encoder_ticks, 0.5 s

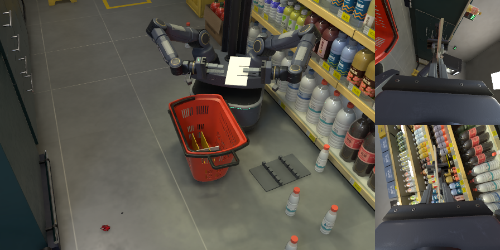R joints 26 52 52 80 43 56 -1, 546 23 696, -1 100 8, -26 7 -96, 25. L joints 38 41 46 72 38 78 6, 545 139 704, 2 -100 -8, 25 -7 96, 3. Torso joints 32. Base. Camera 2052 240 1664, -73 -19 -66, -25 97 0
2341,2642,2643,2962,2540,2688,2033,25,2477,2519,2567,2871,2481,2936,2115,3,32,0,0,2048

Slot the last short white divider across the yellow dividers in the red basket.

2284,2662,2644,2959,2550,2629,2027,25,2477,2519,2568,2871,2481,2936,2114,0,32,0,0,2048
